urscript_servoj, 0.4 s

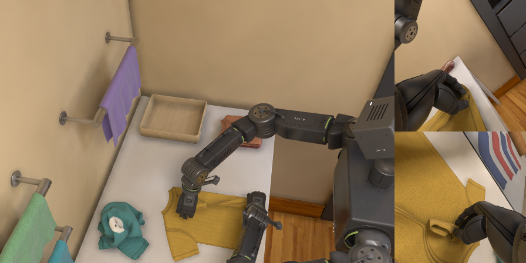R joints 77 21 -91 73 83 -65 -42, 572 -59 830, 15 -39 -91, 0 92 -39, 6, tips 14 35 102, 18 55 105, 2 52 105, -11 54 103, -24 55 92. L joints 77 22 -112 114 45 -19 25, 333 -116 826, 0 -28 -96, 0 96 -28, 12, tips 13 -28 104, 18 -52 106, 3 -53 105, -12 -54 103, -25 -58 93. Torso joints 694. Base. Camera 395 707 2121, 13 -65 -75, -98 -19 0
servoj([1.3375, 0.3595, -1.5952, 1.2698, 1.4404, -1.1330, -0.7365]) # right
rq_move(236) # right
set_thumb([0.014, 0.035, 0.102]) # right
set_index([0.018, 0.055, 0.105]) # right
set_middle([0.002, 0.052, 0.105]) # right
set_ring([-0.011, 0.054, 0.103]) # right
set_little([-0.024, 0.055, 0.092]) # right
servoj([1.3380, 0.3796, -1.9612, 1.9813, 0.7849, -0.3330, 0.4434]) # left
rq_move(217) # left
set_thumb([0.013, -0.028, 0.104]) # left
set_index([0.018, -0.052, 0.106]) # left
set_middle([0.003, -0.053, 0.105]) # left
set_ring([-0.012, -0.054, 0.103]) # left
set_little([-0.025, -0.058, 0.093]) # left
set_torso([0.694])
set_base([0.000, 0.000, 0.0000])

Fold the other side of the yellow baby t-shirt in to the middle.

servoj([1.2787, 0.3967, -1.5116, 1.2524, 1.5403, -1.0679, -0.8319]) # right
rq_move(170) # right
set_thumb([0.012, 0.020, 0.104]) # right
set_index([0.018, 0.060, 0.105]) # right
set_middle([0.004, 0.059, 0.105]) # right
set_ring([-0.010, 0.059, 0.102]) # right
set_little([-0.023, 0.061, 0.092]) # right
servoj([1.4454, 0.3199, -2.0189, 1.9861, 0.8990, -0.4053, 0.4445]) # left
rq_move(153) # left
set_thumb([0.013, -0.016, 0.105]) # left
set_index([0.018, -0.061, 0.106]) # left
set_middle([0.004, -0.062, 0.105]) # left
set_ring([-0.011, -0.062, 0.102]) # left
set_little([-0.023, -0.063, 0.092]) # left
set_base([0.000, 0.000, 0.0003])
